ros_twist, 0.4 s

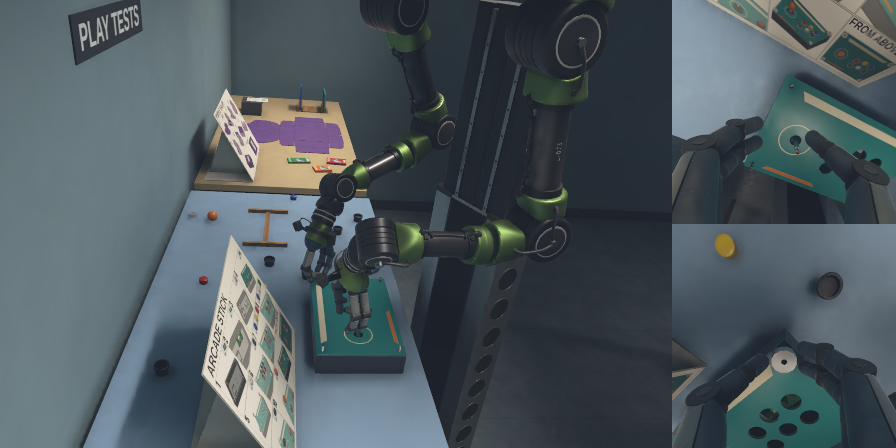R 257 -178 80, 0 0 -100, -90 -44 0, 31, tips 0 -25 145, 12 23 147, -12 23 147. L 331 80 143, 0 -1 -100, -8 -100 1, 45, tips 0 32 146, 12 -30 147, -12 -31 146. Base. Camera 855 794 820, -49 -74 -46, -85 51 8

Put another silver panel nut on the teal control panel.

right_twist: {linear: {x: 0.000, y: 0.002, z: 0.091}, angular: {x: 0.00, y: 0.00, z: 0.00}}
right_gripper: {position: 0.057}
right_thumb: {thumb_x: 0.000, thumb_y: -0.030, thumb_z: 0.000}
right_index: {index_x: 0.000, index_y: 0.032, index_z: 0.000}
right_middle: {middle_x: 0.000, middle_y: 0.030, middle_z: 0.000}
left_twist: {linear: {x: 0.001, y: 0.000, z: 0.000}, angular: {x: 0.00, y: 0.00, z: 0.00}}
left_gripper: {position: 0.045}
left_thumb: {thumb_x: 0.000, thumb_y: 0.000, thumb_z: 0.000}
left_index: {index_x: 0.000, index_y: 0.000, index_z: 0.000}
left_middle: {middle_x: 0.000, middle_y: 0.000, middle_z: 0.000}
cmd_vel: {linear: {x: 0.000, y: 0.000}, angular: {z: 0.000}}
